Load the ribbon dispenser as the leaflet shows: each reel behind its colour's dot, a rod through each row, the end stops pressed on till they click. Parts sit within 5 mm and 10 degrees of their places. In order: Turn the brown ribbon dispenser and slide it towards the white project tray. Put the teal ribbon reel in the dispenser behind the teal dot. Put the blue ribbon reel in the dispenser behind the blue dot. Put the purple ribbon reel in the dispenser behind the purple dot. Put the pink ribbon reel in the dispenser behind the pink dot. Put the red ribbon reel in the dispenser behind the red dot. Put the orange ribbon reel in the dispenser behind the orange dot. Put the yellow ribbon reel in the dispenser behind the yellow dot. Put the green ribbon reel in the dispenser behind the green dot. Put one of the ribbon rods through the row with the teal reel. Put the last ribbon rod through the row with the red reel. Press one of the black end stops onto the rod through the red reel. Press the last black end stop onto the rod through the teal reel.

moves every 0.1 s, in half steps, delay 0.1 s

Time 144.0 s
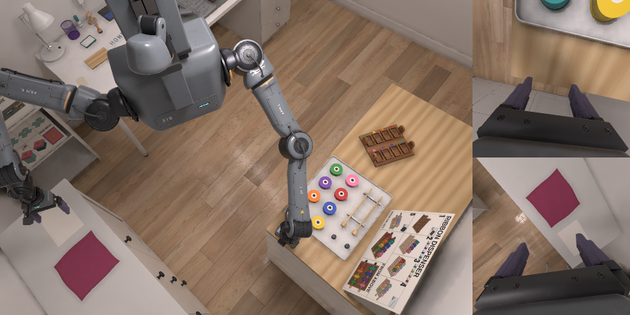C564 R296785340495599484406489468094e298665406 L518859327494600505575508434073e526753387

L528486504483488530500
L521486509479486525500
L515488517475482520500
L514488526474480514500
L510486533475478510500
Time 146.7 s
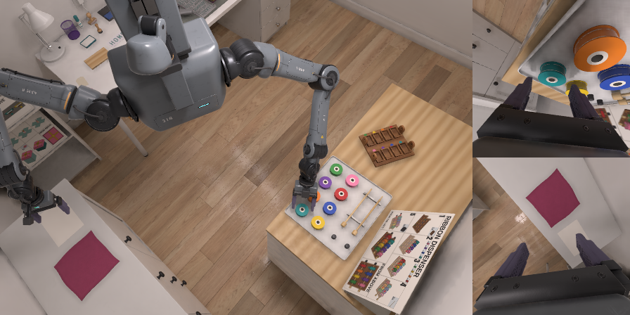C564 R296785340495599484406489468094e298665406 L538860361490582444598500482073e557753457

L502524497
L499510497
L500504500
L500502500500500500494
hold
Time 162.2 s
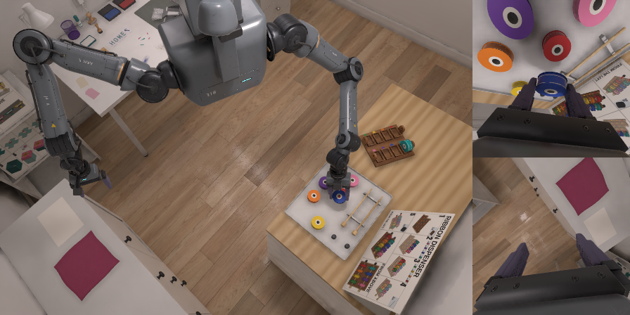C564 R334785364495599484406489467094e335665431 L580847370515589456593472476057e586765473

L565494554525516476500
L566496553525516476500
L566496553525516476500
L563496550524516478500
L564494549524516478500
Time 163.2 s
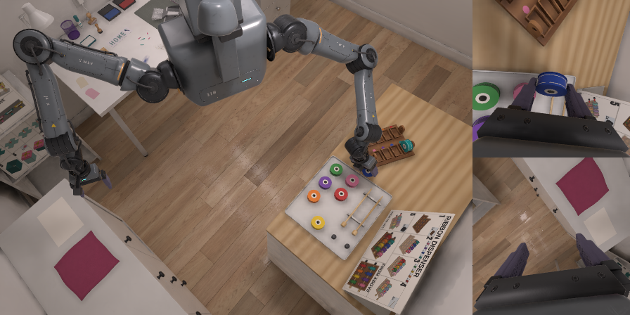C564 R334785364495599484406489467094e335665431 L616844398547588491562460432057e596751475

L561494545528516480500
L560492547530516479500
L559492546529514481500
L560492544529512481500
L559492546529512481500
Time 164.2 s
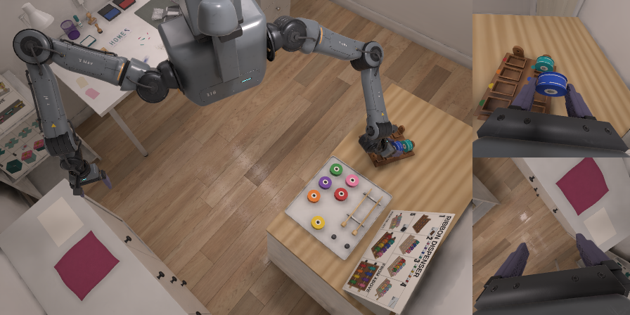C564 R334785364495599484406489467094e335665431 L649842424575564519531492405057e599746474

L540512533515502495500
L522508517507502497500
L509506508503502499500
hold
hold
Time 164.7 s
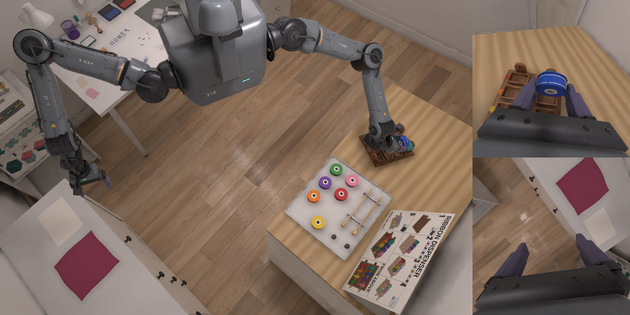C564 R334785364495599484406489467094e335665431 L657844430577559523529500404057e599746473

hold
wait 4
L498508499
L498520499
L498542499
L500558500
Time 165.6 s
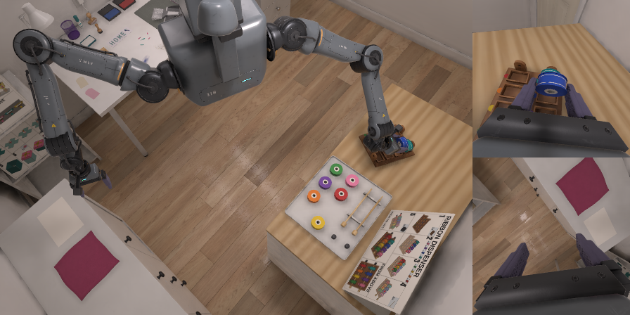C564 R334785364495599484406489467094e335665431 L657847430577559523529500404057e598747472

L497558501
L498544499498502499515
L500526500
L500512500500500500500
L500504500
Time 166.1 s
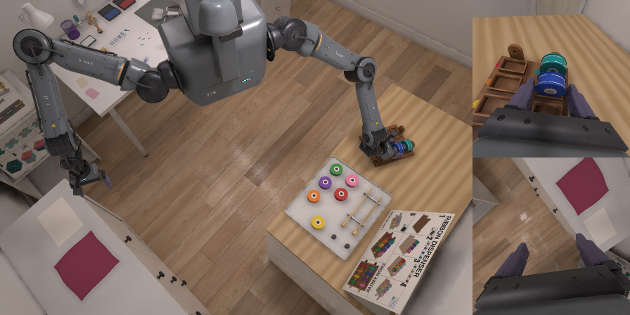C564 R334785364495599484406489467094e335665431 L657859430578559523528500404071e594754465

hold
hold
L500500500
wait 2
L500498500
L497492501499500502500
L491478499496500502500
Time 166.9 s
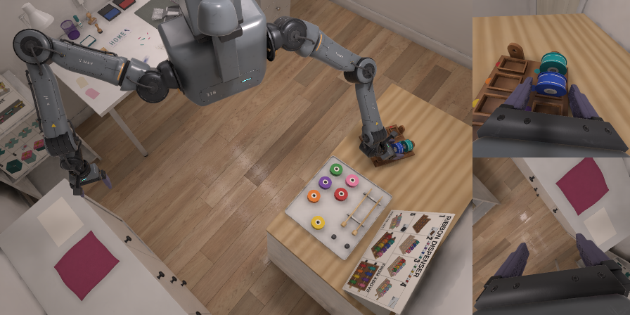C564 R334785364495599484406489467094e335665431 L657859430578559523528500404072e593755465

L484462495493498503500e520470525
L473450490487496506500e522462531
L464444486483494508500
L458456484481492511500
L449472479477488516500
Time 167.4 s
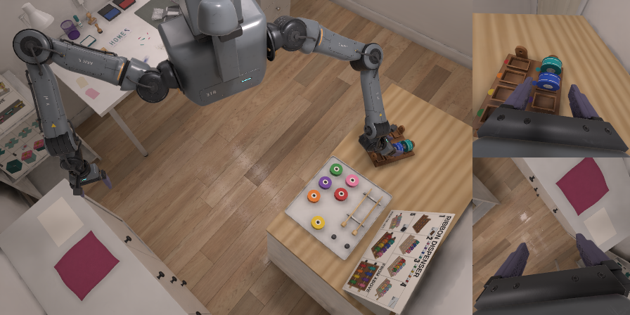C564 R334785364495599484406490467094e335665430 L649847428574565518532491406072e598746473

L443490477475486520500
L443502477474484521500
L444506476473484523500
L445506474473484523500
L444506476474484521500
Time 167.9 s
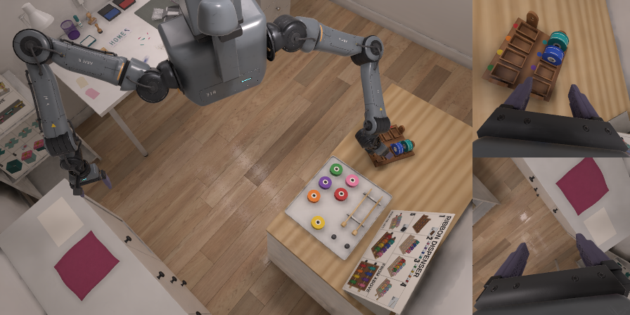C564 R334785364495599484406489467094e335665431 L634845421558581509547476415072e599744479

L445508474474482521500
L448508473473482523500
L448506473473484523500
L448504473474484521500
L448506473476484522500
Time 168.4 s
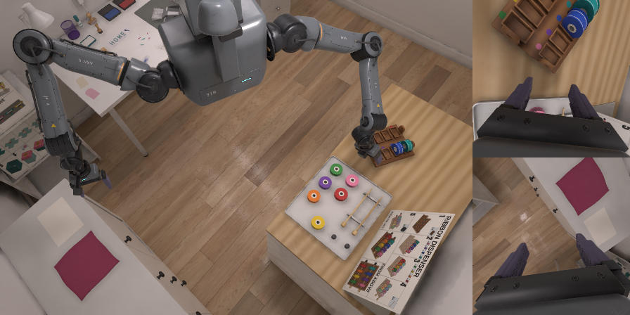C564 R334785364495599484406489467094e335665430 L619847414539592495566468432072e599743483

L448506473475486524500
L449504476473486523500
L448502478475484524500
L446502477475484524500
L446502477475484524500
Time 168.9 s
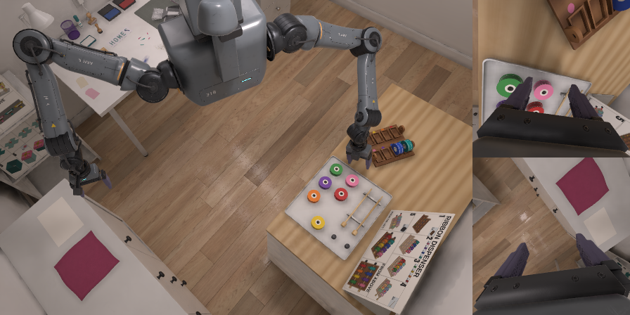C564 R334785364495599484406489467094e335665430 L605848407520595476582470451072e599742487

L444502480476484525500
L442500479475486527500e498496513
L442500479475486527500e498498513
L438502481478486526500e494506513
L434506481481488526500
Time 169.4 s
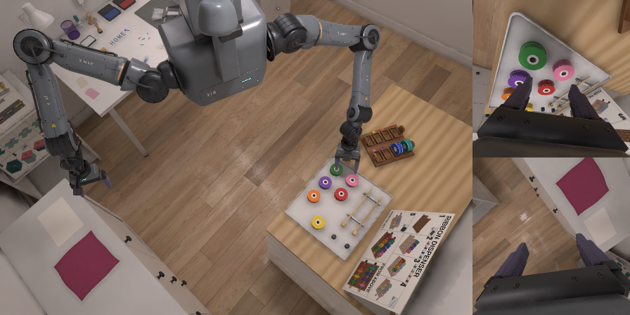C564 R334785364495599484406489467094e335665431 L589849401502590456594483470072e598741492

L432514480485490523500
L432520480489490521500
L443520482492494516500
L458516484495496511500
L475510491497498505500
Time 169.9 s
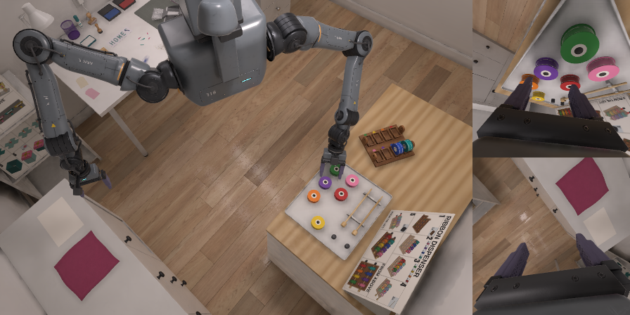C564 R334785364495599484406489467094e335665431 L571853395490584446598499480072e594749493

L488506497
hold
L501500498
hold
hold
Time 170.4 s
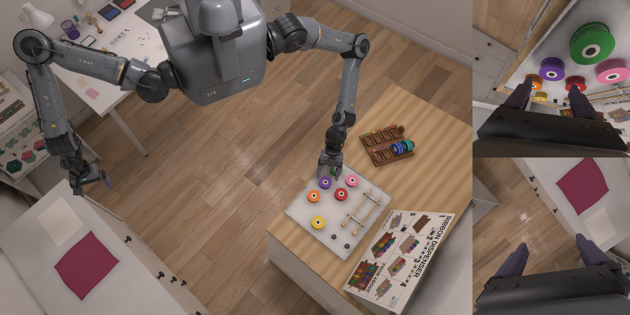C564 R334785364495599484406489467094e335665431 L569854394489583445598500480072e592752493

L499506497
L498512496
L495526492
L498538489
L498540489
L499536494500500500494
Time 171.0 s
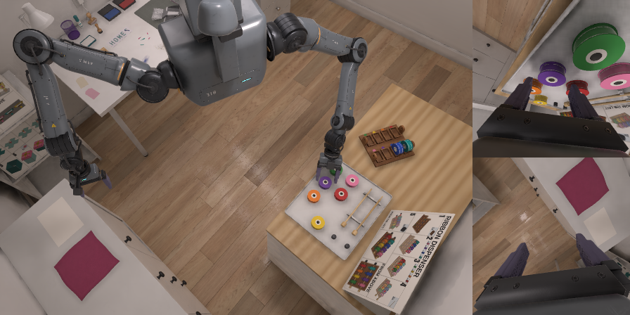C564 R334785364495599484406489467094e335665431 L569860393489583445598500480072e590756491

L499524497
L499512497
hold
hold
L502500501500500500494
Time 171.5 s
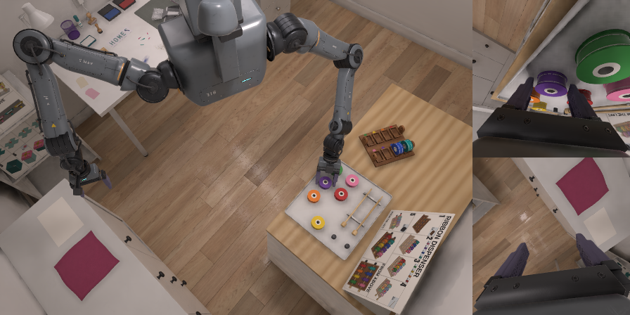C564 R334785364495599484406489467094e335665431 L568865391489583445598500480066e587760488

hold
L500500500500500500494
hold
L500500500500500500494
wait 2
L500498500
L500492500501500498500
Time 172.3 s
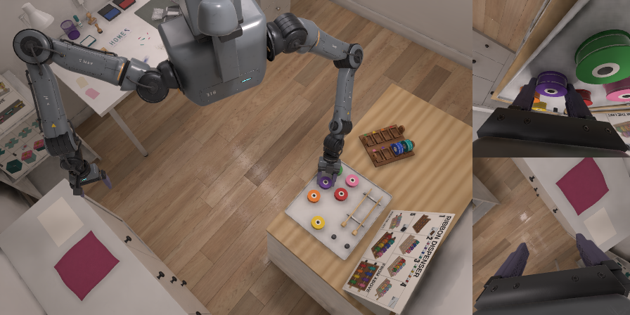C564 R334785364495599484406489467094e335665431 L568865392489583445598500480056e587760489

L497474501502502494500
L496456499505504489500
L499444502506506483500
L507438504507510478500
L521448516510512473500
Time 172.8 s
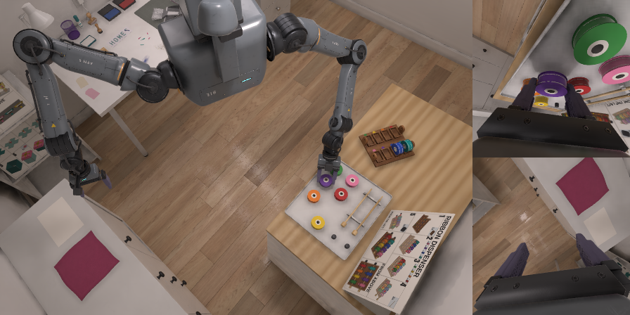C564 R334785364495599484406489467094e335665431 L568856392495585448597492477056e590756490

L535464523514512471500
L546480528515514469500
L553490532515514469500
L555496533517514470500
L556496532517516470500
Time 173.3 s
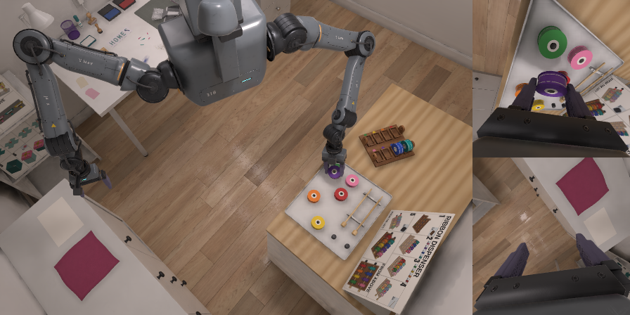C564 R334785364495599484406489467094e335665431 L578847398513590458588470463056e596747491

L559496531519516472500
L558496528520514470500
L557496526520514470500
L557496526520514473500
L557494526522514474500
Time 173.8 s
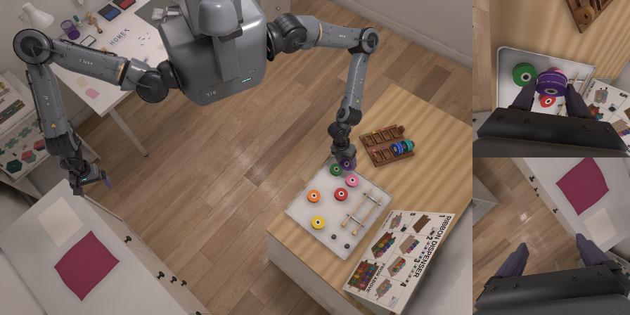C564 R334785364495599484406489467094e335665431 L594846407534590471570456444056e598743490

L557494523525514473500
L556494520525512473500
L556494520525512476500
L555492519527512477500
L555492519528510475500
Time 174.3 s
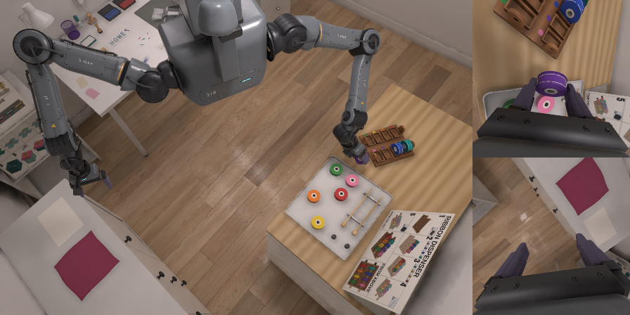C564 R334785364495599484406489467094e335665431 L610845413552584486550456426056e598743488

L553492518530510476500
L550492518530508479500e498512475
L548490517532506480500
L548490517531506482500
L547494519533506483500
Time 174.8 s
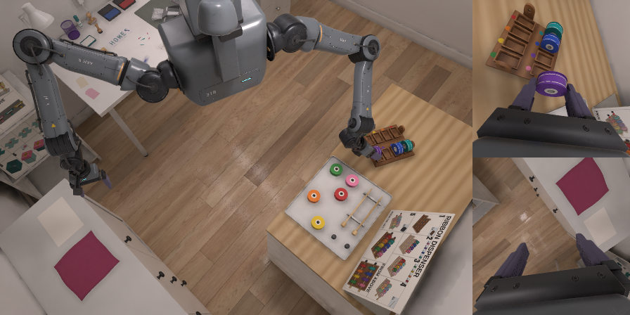C564 R334785364495599484406489467094e335665430 L625842418568573503535471411056e598747482

L551496521534504484500
L555502522530504486500
L558510524527502489500
L552512522520502491500
L540512516512502496500
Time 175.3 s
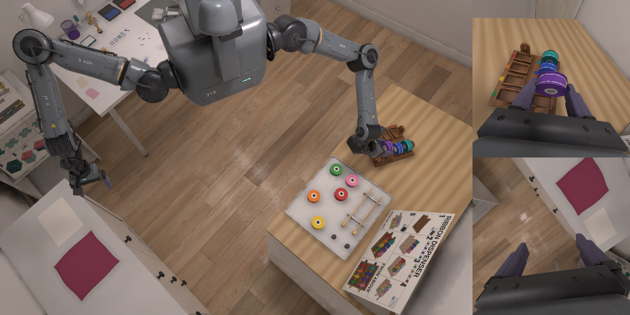C564 R334785364495599484406489467094e335665430 L640842424578559520529495404056e596750475

L526508512507502497500
L513504506
hold
hold
hold
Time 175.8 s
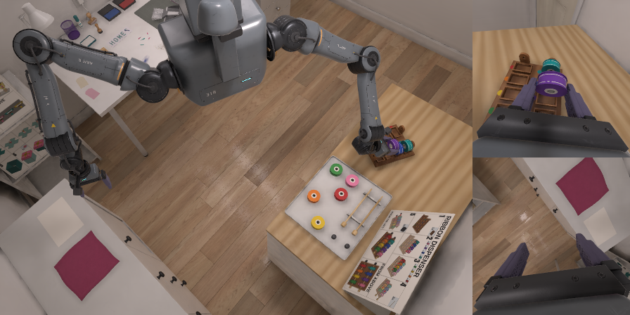C564 R334785364495599484406489467094e335665430 L646844427580556523528500404056e597749473

L500508500
L500520500
L498544499
L500560500500498500500
L498558499
